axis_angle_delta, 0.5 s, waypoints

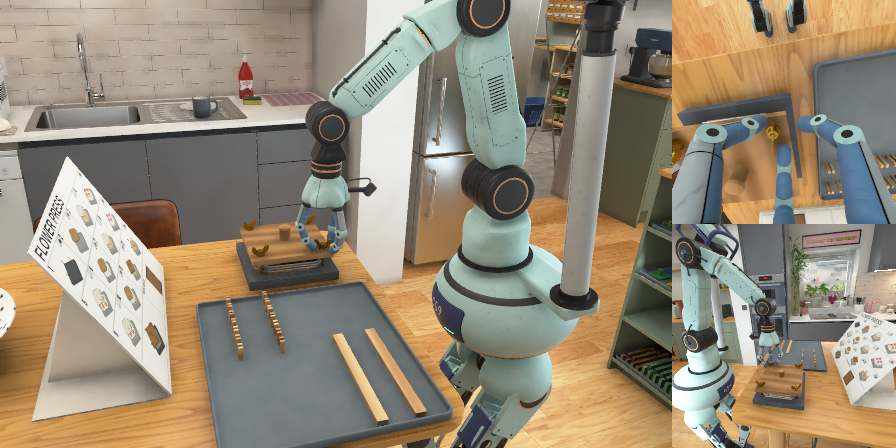R 357 -16 1036, 0 0 -100, 63 78 0, 38, tips 0 -30 147, 22 13 147, -22 13 147. Base. Camera 654 996 1545, -28 -87 -40, -96 29 2

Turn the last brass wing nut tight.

position: -0.3 -0.4 0.0; rotation: 0.02 0.24 0.97 2.1; gripper: 2.7; thumb: 0.0 0.8 0.0; index: -0.5 -0.3 0.0; middle: 0.3 -0.2 0.0
base: 0.0 0.0 0.0
